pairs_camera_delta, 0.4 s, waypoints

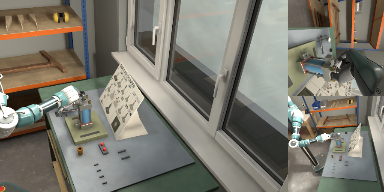R -344 34 1553, 43 35 83, -72 -43 55, 12, tips 14 28 125, 16 66 125, 7 44 74, -10 40 66, -21 39 59. Base. Camera 1920, 6 -83 -56

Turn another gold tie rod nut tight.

position x=+1 y=-18 z=-13 rotation rx=-0.1 ry=+0.0 rz=+0.0 grip=-2 thumb thumb_x=+1 thumb_y=+0 thumb_z=+0 index index_x=-1 index_y=-2 index_z=+0 middle middle_x=+0 middle_y=+0 middle_z=+0 ring ring_x=+0 ring_y=+0 ring_z=+0 little little_x=+0 little_y=+0 little_z=+0 | base forward=+0 left=+0 turn_left=+0.0
